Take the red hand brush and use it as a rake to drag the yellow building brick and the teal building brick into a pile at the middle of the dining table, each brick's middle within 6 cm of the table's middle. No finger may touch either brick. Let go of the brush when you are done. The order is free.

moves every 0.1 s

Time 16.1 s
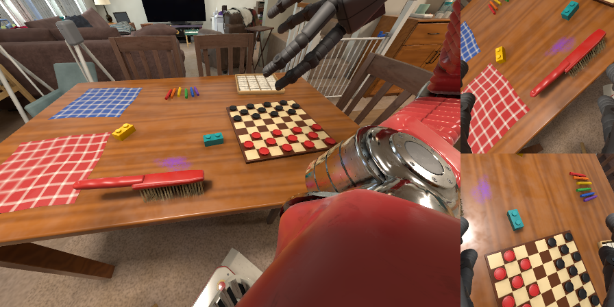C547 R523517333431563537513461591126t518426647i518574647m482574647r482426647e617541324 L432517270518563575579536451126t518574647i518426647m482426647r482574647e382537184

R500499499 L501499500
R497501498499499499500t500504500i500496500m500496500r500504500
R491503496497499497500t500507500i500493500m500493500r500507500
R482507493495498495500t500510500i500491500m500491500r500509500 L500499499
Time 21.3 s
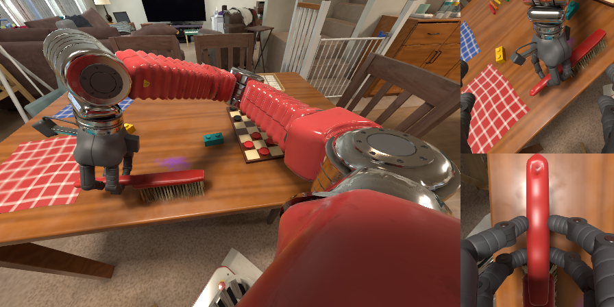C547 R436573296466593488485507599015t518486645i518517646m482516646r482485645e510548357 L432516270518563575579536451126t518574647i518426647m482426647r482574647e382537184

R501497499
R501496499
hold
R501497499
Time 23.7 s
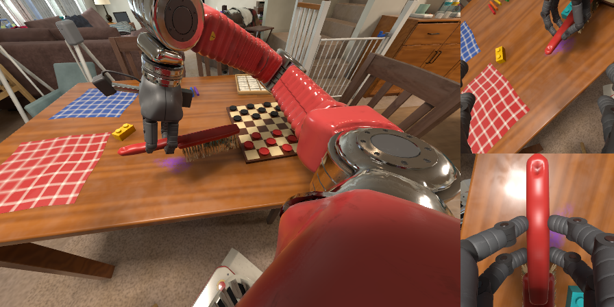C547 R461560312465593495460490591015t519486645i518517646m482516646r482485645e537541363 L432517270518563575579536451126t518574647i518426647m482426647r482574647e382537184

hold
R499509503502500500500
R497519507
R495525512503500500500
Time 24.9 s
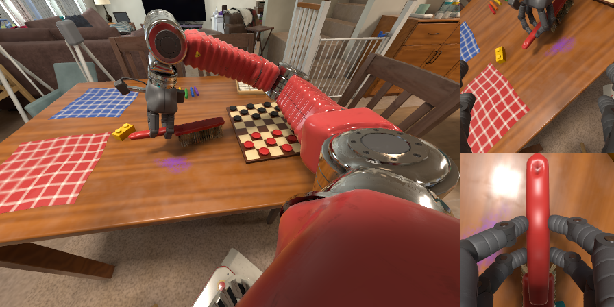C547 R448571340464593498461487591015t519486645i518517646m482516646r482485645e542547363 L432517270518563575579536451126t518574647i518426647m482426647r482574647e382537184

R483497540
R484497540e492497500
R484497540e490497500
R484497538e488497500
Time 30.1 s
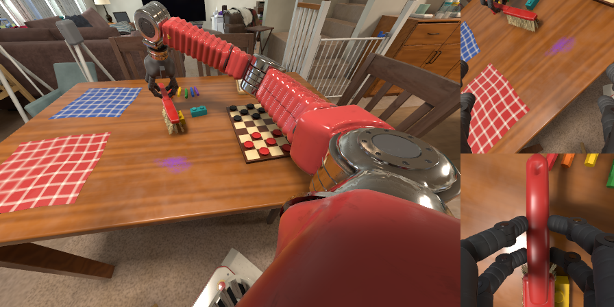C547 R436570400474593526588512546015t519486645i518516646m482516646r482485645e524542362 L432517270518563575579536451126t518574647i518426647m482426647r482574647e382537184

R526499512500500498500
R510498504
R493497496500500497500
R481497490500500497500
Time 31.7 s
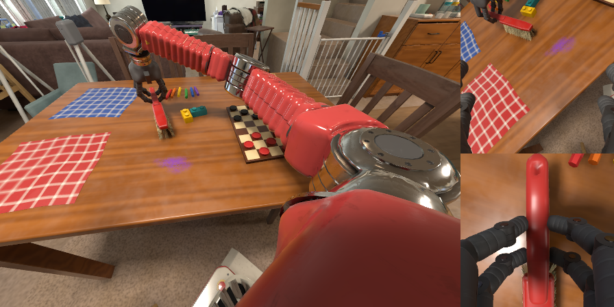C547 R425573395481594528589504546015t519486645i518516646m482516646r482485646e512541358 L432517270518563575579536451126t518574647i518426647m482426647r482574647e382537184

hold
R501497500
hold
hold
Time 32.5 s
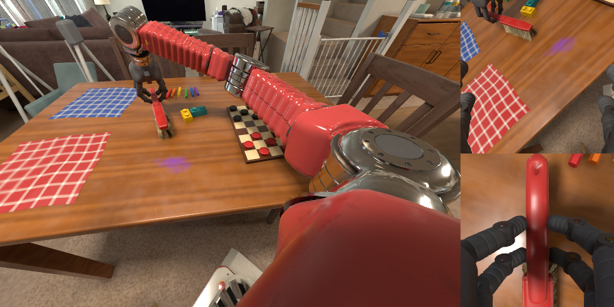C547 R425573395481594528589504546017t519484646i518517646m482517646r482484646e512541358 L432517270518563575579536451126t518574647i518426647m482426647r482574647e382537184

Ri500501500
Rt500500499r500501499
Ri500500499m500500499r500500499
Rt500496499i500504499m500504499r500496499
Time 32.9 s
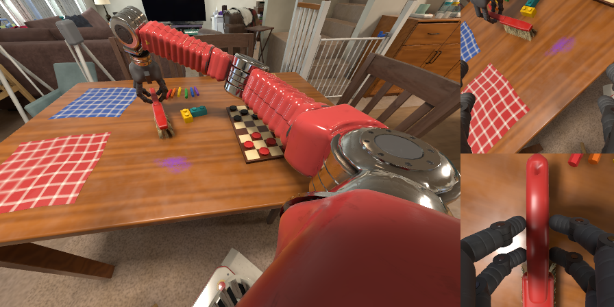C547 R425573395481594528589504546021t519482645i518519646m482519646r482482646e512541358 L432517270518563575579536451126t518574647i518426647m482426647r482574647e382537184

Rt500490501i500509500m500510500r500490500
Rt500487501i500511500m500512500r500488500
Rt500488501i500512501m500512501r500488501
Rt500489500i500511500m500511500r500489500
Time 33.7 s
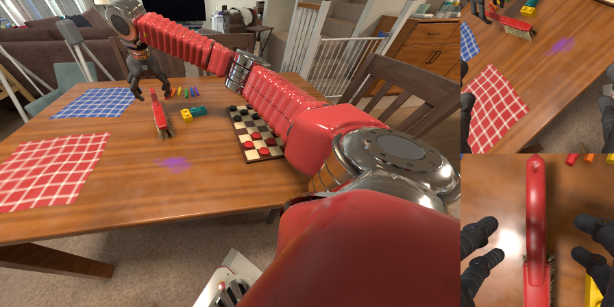C547 R426566393481594528589504546076t519454646i518545647m482545647r482455646e513539358 L432517270518563575579536451126t518574647i518426647m482426647r482574647e382537184

R511453485499499502500t500489500i500512500m500512500r500488500
R514451485498499503500t500489500i500511500m500511500r500489500
R514459486498499503500t500489500i500511500m500511500r500489500
R513468487498499502500t500489500i500511500m500511500r500489500
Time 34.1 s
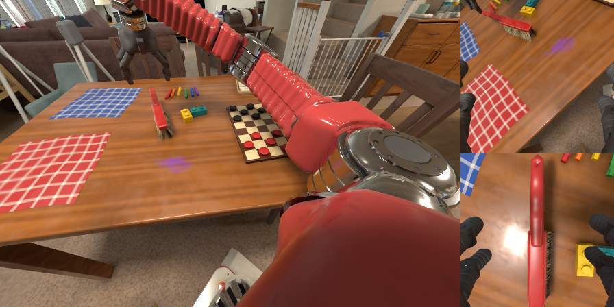C547 R431549387477594525588509547105t519439646i518560647m482560647r482440647e516532359 L432517270518563575579536451126t518574647i518426647m482426647r482574647e382537184

R509480490t500490500i500511500m500511500r500489500
R505491496t500489500i500511500m500511500r500489500
Rt500494501i500509500m500509500r500491500
Rt500496500
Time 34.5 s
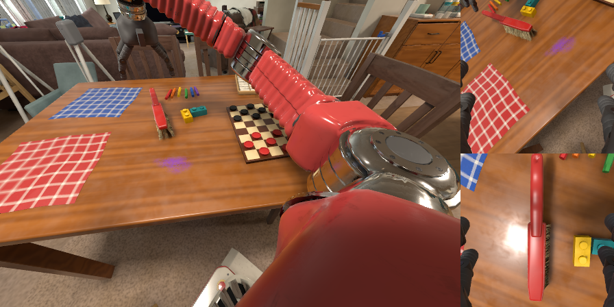C547 R433546385477594524588510547126t519427647i518574647m482574647r482426646e518530360 L432517270518563575579536451126t518574647i518426647m482426647r482574647e382537184

Rm500501500
R501498499500500501500
hold
hold
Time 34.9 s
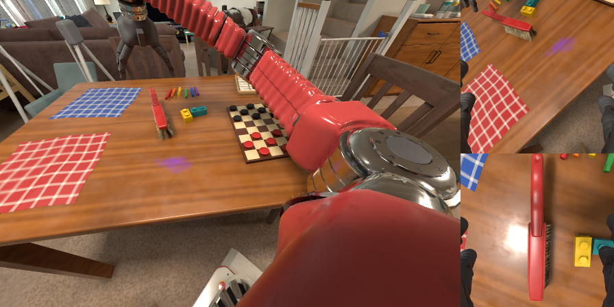C547 R433546385476594524587510547126t519426646i518574647m482574647r482426647e518530360 L432517270518563575579536451126t518574647i518426647m482426647r482574647e382537184

hold
hold
hold
hold
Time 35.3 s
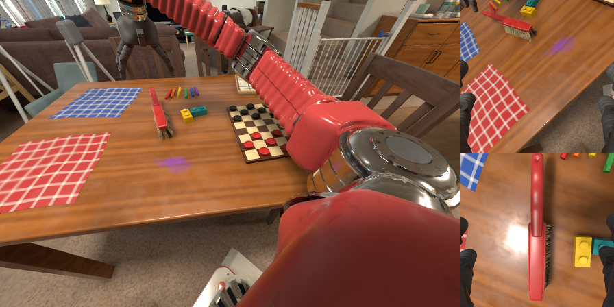C547 R433546385476594524587510547126t519426646i518574647m482574647r482426647e518530360 L432517270518563575579536451126t518574647i518426647m482426647r482574647e382537184

hold
hold
hold
hold
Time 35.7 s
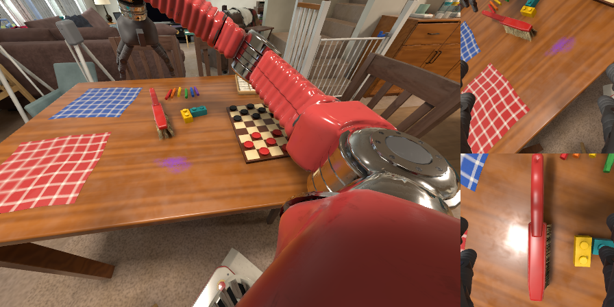C547 R433546385476594524587510547126t519426646i518574647m482574647r482426647e518530360 L432517270518563575579536451126t518574647i518426647m482426647r482574647e382537184

done
